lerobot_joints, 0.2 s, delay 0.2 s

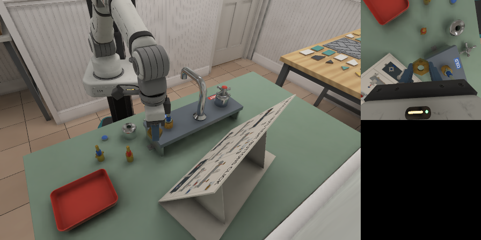R joints -19 40 68 0 72 -73, 672 215 972, 0 0 -100, -100 -3 0, 40. Torso joints 421. Camera 1096 201 1414, -72 15 -68, 16 99 5
{"j1.pos": -19.3, "j2.pos": 39.9, "j3.pos": 68.2, "j4.pos": 0.0, "j5.pos": 72.0, "j6.pos": -72.6, "grip.pos": 36, "t1.pos": 421.0}

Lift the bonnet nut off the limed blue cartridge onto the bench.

{"j1.pos": -16.7, "j2.pos": 47.3, "j3.pos": 64.2, "j4.pos": 0.0, "j5.pos": 68.5, "j6.pos": -36.6, "grip.pos": 33, "t1.pos": 420.9}
